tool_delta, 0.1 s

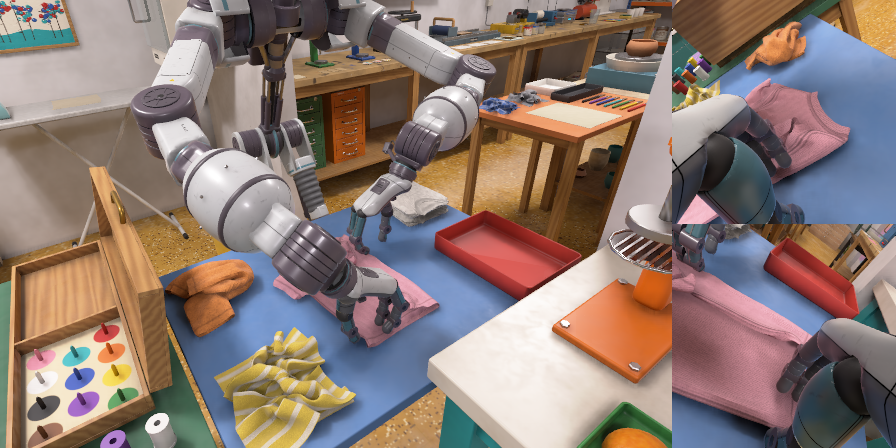R 35 564 563, 0 100 1, 85 -1 52, 42, tips 21 27 153, 30 89 155, 6 89 154. L 63 554 842, 0 100 0, 81 0 58, 44, tips 21 -26 153, 30 -91 154, 6 -91 155. Base. Camera 585, -2 51 86, 100 5 0

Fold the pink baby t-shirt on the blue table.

R499502503500500500484t501515498i500490498m500495499 L500500500500500500499t500500500i500500500m500500500
